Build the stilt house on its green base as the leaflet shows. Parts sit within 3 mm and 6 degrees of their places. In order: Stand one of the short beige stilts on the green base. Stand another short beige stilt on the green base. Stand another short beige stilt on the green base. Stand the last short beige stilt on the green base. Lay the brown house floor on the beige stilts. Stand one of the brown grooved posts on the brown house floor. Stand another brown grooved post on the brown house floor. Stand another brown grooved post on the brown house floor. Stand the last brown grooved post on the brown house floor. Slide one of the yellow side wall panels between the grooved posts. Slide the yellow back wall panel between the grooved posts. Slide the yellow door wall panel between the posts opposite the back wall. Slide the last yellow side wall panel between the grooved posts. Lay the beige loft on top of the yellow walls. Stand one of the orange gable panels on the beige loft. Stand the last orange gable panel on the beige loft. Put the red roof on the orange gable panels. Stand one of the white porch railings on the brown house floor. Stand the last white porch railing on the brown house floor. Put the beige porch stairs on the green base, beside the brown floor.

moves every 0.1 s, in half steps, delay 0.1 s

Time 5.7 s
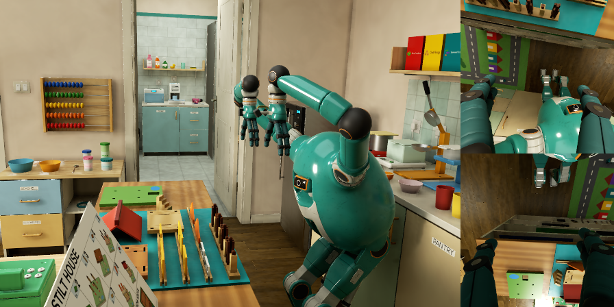C512 R523580686501600500529500404126t500425646i512574647m488574647e519542758 L543569598499600501470499595126t500575645i512426647m488426647e594542554

hold
R500494500e489506496 L502494501e490506497
R502478501499500502500e475512488 L503478502499500502500e475508492
R503460499e469506482 L502460501e476494493
R503448499e474494478 L502448501e488470500
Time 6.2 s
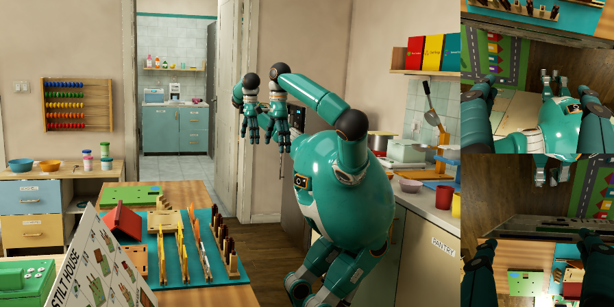C512 R523577686500600499529499404126t500425646i512574647m488574647e517544756 L543565598499600500470499595126t500575645i512426647m488426647e592543553

R503442502501500503500e481484477 L503440502499500502500e499454506
R503448502e490480482 L503446499e506454506
R500456500500500500500e495478485 L500456500e506456506
R497464498e497482489 L497466501501500498500e504460505
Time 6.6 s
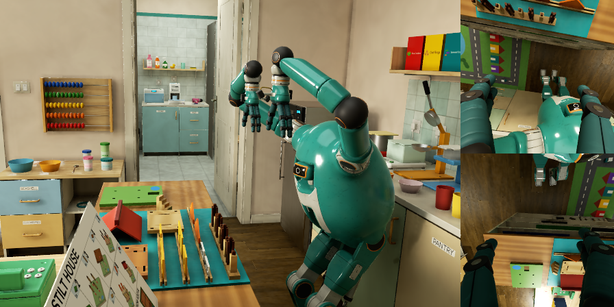C512 R524565687499600499529500404126t500425646i512574647m488574647e513541752 L544553598498600500470499595126t500575645i512426647m488426647e591534554

R495478497501500498500e502482497 L494480499e510464503
R495498497502500497500 L492498498502500497500
R496506500 L495508497
hold
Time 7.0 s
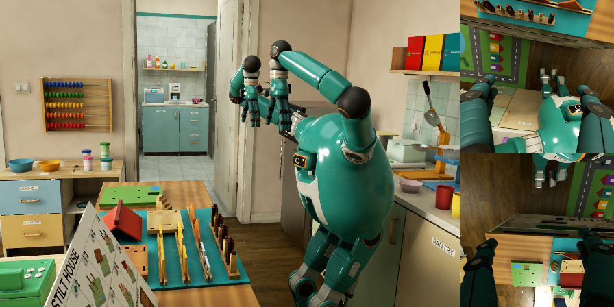C512 R523562686501600500529500404126t500425646i512574647m488574647e513537751 L543550598500600501470499595126t500575645i512426647m488426647e592527555

L502494501
R503498499
E498501
E481510
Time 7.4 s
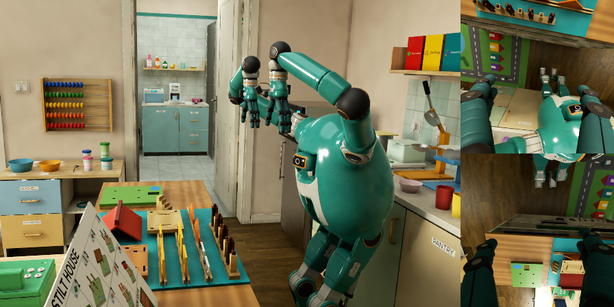C512 R523562686500600500529500404126t500425646i512574647m488574647e513538751 L543550598500600501470499595126t500575645i512426647m488426647e592528555

E452525
E422541
E405550
E407548
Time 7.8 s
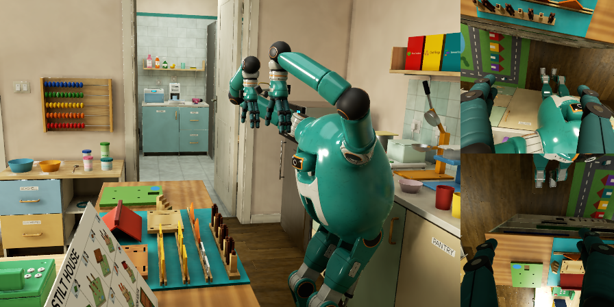C512 R523562686500600500529500404126t500425646i512574647m488574647e513538751 L542550598500600501470499595126t500575645i512426647m488426647e592528555

E432535
hold
hold
hold
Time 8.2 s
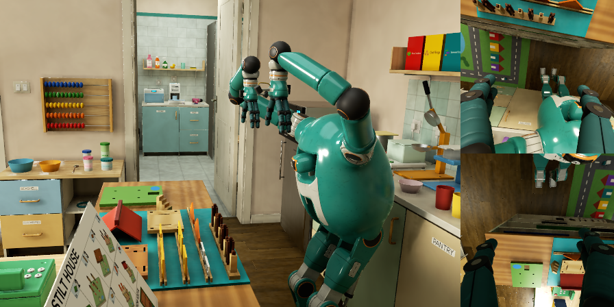C512 R523562686500600500529500404126t500425646i512574647m488574647e513538751 L542550598500600501470499595126t500575645i512426647m488426647e592528555

hold
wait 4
R498500492498500500500
R492502482494498500500
R487504468490498502500
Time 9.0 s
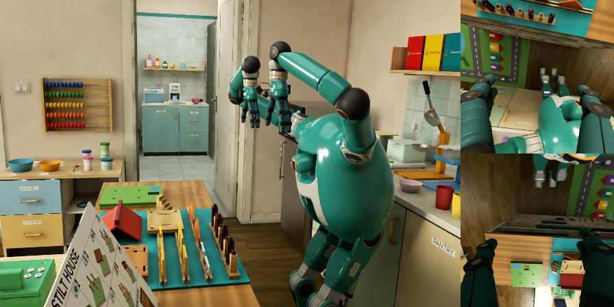C512 R523562685500600499529499404126t500425646i512574647m488574647e512538750 L543550598499600501470499595126t500575645i512426647m488426647e592528555

R481506456484496504500e498500492
R473506443480496508500e498498488
R468506433478494509500e494504484 L500500500
R460508421474492511500e491510476
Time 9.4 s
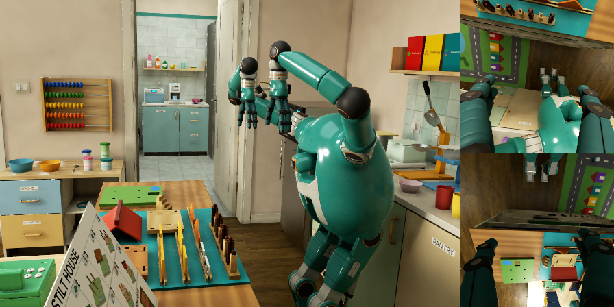C512 R519563676498599489531490406126t500425646i512574647m488574647e512538748 L543549598499600501470499595126t500575645i512426647m488426647e592527555

R452504409472492515500e493506476
R444502401470490519500e493506472
R439498394465486525500e493508472
R433496392465484531500e491514470
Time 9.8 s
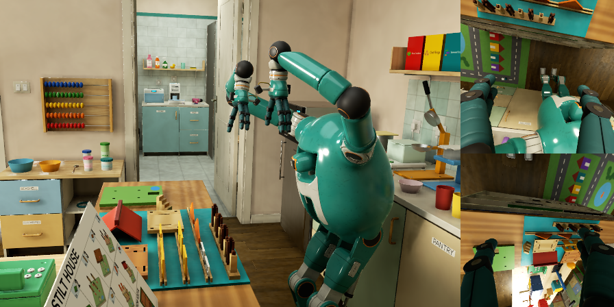C512 R508564656489594469539476411126t500425646i512574647m488574647e510540742 L542550598499600501470499595126t500575645i512426647m488426647e592527555

R429490388465482537500e491514464
R427482386465480543500e493512462
R427478386467476551500e493516462
R431472388469474557500e495514460
